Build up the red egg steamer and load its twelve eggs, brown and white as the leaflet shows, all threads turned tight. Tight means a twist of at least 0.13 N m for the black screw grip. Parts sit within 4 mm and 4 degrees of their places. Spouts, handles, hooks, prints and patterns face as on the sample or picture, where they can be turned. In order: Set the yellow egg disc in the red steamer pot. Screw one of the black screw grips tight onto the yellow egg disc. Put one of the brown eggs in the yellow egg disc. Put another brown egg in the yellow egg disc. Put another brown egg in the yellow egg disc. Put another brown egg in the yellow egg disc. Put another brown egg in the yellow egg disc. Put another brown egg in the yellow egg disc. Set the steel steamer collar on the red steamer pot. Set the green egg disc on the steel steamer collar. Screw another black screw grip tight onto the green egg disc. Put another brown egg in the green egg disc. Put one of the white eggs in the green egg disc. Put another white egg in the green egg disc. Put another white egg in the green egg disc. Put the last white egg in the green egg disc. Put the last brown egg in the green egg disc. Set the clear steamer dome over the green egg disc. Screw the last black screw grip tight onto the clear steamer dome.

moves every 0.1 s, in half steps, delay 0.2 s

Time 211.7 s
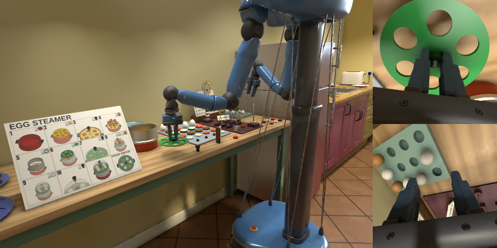C515 R620567702484596524541529413047e663557633 L477592528499600500402499478019e552551550

L415470560500492500500
L410482564500494500500
L411490566500494500500
L411496566501492502500
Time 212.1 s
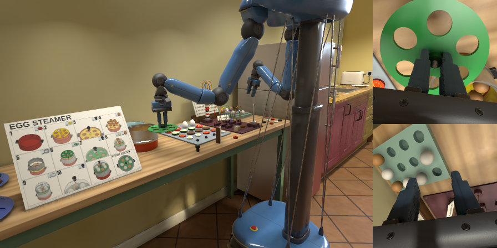C515 R619567702484596524541529413047e663557633 L462579538500600500404500472019e538544552

L412498563501492502500
L419500559500494503500
L439506545500494503500
L463510527
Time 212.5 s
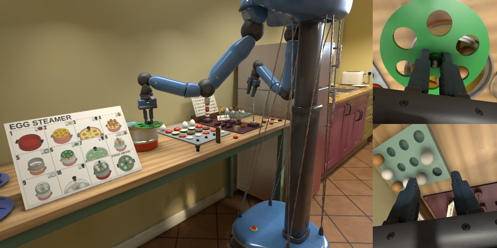C515 R619567702484596524541529413047e663557633 L445578551500600500405500468019e521532557

L484508512501498502500
L496502501
hold
hold
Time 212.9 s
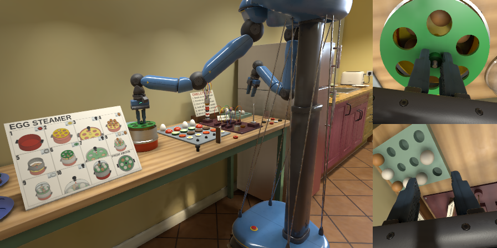C515 R619567703484596524541529413047e663557633 L433580560500600500406500465019e513524560

L502512499
L500524500
L500526500
L499520498500500500521
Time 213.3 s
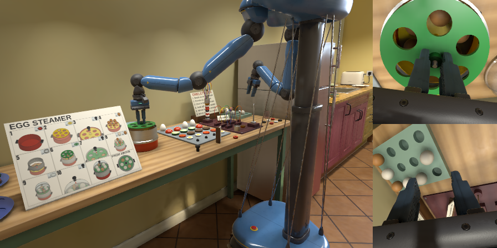C515 R620567702484596524541529413047e663557633 L433580560499600500407499464019e513524560

L502510499
L502502499
hold
hold
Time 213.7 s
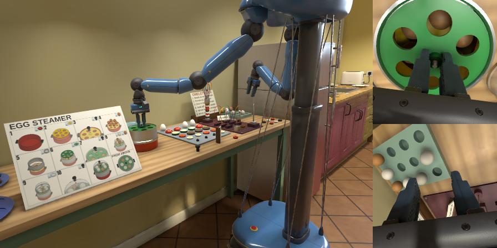C515 R619567702484596524541529413047e663557633 L433585560500600500407500464019e513524560

hold
hold
hold
L503482500500488500500
L509466498500474500500
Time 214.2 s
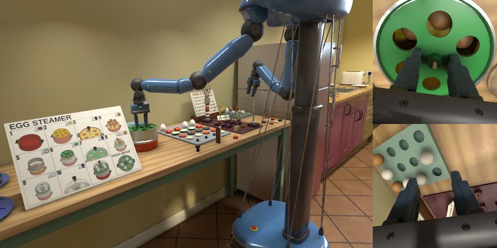C515 R619567702484596524541529413047e663557633 L433585560500600500407500464040e513524560

L531458489500460500500
L557458480500444500500
L580482473500434500500
L597510469500430500500
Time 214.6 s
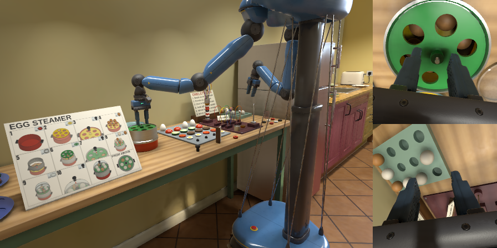C515 R619567702484596524541529413047e663557633 L434580559499600500412499452040e516528559

L603528466500428497500
L603538466500428497500
L602542468502428499500
L600542466502428499500
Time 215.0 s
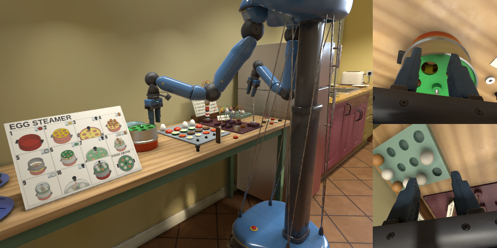C515 R620567702484596524541529413047e663557633 L456579552499600500453499412040e533542557

L599540468499430498500
L599540468499430498500
L599540468500430500500
L597540469502430499500
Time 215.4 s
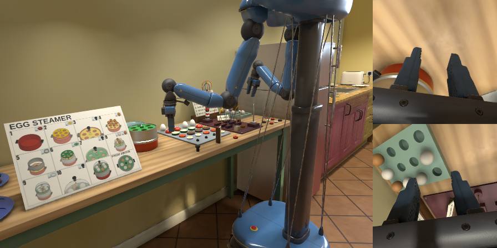C515 R619567702484596524541529413047e663557633 L478588545500600500507500400040e554552556

L593540470502432499500
L586540471500434500500
L561534479500450500500
L533526490499468498500
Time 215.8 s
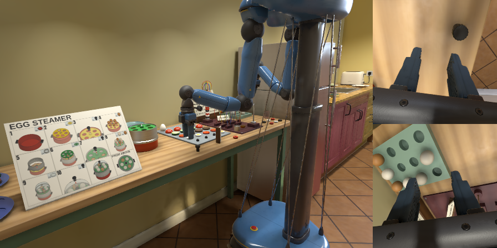C515 R619567702484596524541529413047e663557633 L500597538500600500557501418040e575557558

L513514497499484498500
hold
L500500500500500500500
hold
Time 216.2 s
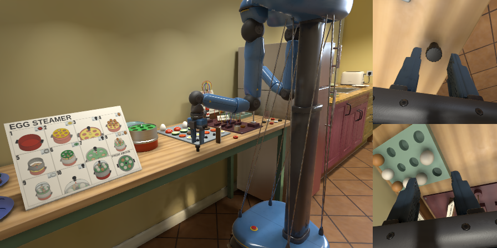C515 R620567702484596524541529413047e663557633 L509603535500600500578500437040e584557560

L500502500
L500510500
L498520501
L498532501
